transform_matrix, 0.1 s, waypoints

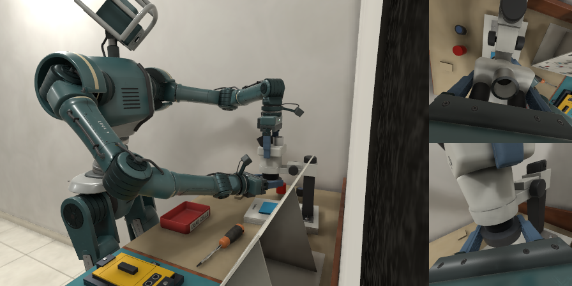R 549 106 128, 64 76 -10, 76 -64 0, 70. L 547 104 228, 0 -1 -100, -14 -99 1, 96. Base. Camera 630 -758 418, -31 93 -18, 95 31 -2
right matrix: 0.064 0.765 0.641 0.549 0.076 -0.644 0.761 0.106 0.995 0.000 -0.099 0.128; gripper: 0.070
left matrix: 0.990 -0.143 0.000 0.547 -0.143 -0.990 -0.007 0.104 0.001 0.007 -1.000 0.228; gripper: 0.096
base: 0.000 0.000 0.000

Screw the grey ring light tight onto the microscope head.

right matrix: 0.061 0.784 0.618 0.549 0.077 -0.621 0.780 0.105 0.995 0.000 -0.098 0.129; gripper: 0.067
left matrix: 0.914 -0.406 -0.002 0.547 -0.406 -0.914 -0.005 0.104 0.000 0.005 -1.000 0.229; gripper: 0.086
